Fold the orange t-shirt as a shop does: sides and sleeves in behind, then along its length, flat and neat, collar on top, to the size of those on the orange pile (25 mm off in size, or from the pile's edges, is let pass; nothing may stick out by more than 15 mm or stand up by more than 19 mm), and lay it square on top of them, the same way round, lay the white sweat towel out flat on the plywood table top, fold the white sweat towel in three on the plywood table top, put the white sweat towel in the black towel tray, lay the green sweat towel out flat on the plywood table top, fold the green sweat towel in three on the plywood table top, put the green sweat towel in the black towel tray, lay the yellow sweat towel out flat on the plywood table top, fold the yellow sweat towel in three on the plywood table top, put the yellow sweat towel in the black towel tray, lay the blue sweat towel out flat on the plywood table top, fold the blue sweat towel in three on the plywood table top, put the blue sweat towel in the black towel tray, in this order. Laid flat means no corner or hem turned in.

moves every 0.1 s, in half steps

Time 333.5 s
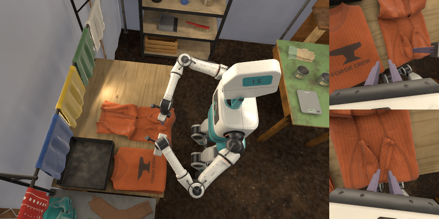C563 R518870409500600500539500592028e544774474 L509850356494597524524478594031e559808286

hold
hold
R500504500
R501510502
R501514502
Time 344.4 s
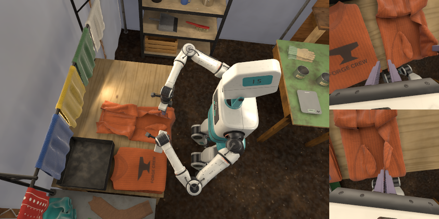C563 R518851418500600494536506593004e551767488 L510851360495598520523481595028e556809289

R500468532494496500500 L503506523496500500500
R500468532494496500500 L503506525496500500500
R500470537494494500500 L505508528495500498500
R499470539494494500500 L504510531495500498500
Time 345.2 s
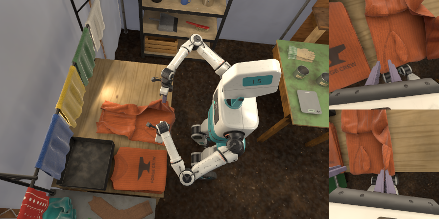C563 R518838435499598482528517594004e563765507 L512855374497599513524488596028e548810302

R499478546492492501500 L505514545495500498500
R499484546492492501500 L505514545495500498500
R498490544492494501500 L505514543494502500500e480488541
R498496542492494501500 L506514543494502500500e481484538
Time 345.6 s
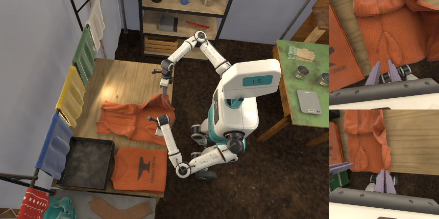C563 R517834445499597476523523594004e571767515 L513858384499600509524492597028e543810312

R499498539493494503500 L506516541495500498500
R498498538493494503500 L505516539495500498497
R497498536494494502500 L504516537496502500500
R498500533494496502500 L503516535496502500500
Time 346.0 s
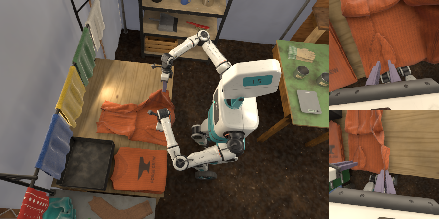C563 R517834454498596471518529594004e576770520 L514862393500600504525496597025e541809321

R499500529494496502500 L503516533496500500500
R499498529494494502500 L504514531496500500500
R497498525494496502500 L503514529496502501500
R497500520496496501500 L501512523
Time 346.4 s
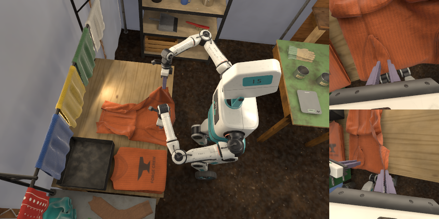C563 R516834460498594467515533593004e581773524 L515865400500600501526499597025e539810329

R501500513 L502506514498500501500
L501502504
R500500500
hold
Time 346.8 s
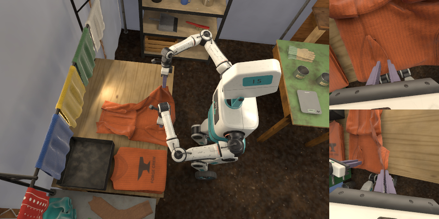C563 R516834461498594466514534593004e581773524 L515866401500600500525500597025e539810331

hold
hold
R500500500498500501500
hold
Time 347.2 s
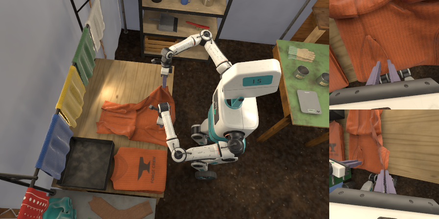C563 R516834461498594466514534593004e581773524 L515866401500600500526500597025e539810331

hold
hold
hold
L498504501
L499510503
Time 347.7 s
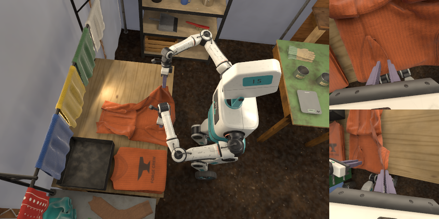C563 R516834461498594466514534593004e582773524 L514867401500600500526500597025e539810331

L499516503
L497516503
L497518503
L497520503
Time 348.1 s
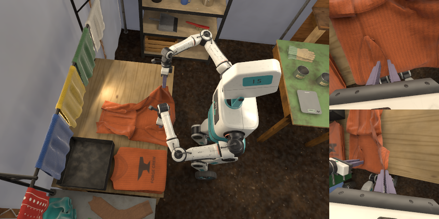C563 R516834461498594466514534593004e582773524 L514870402500600500526500597025e540811332

L497518503
L497516503
L496514501
L498512501
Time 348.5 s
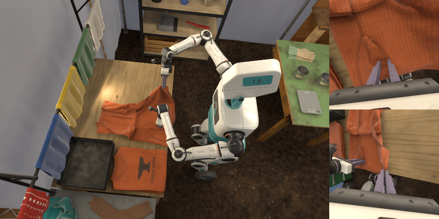C563 R516834461498594466514534593004e582773524 L513874403500600500526500597025e540813333

hold
hold
hold
L500500500502500499494
hold
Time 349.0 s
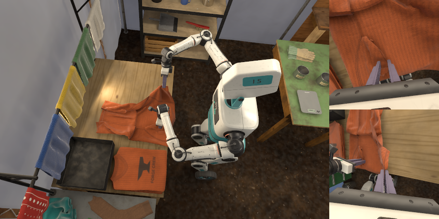C563 R516834461498594466514534593004e582773524 L513874403500600500526500597025e540813333

hold
hold
hold
hold
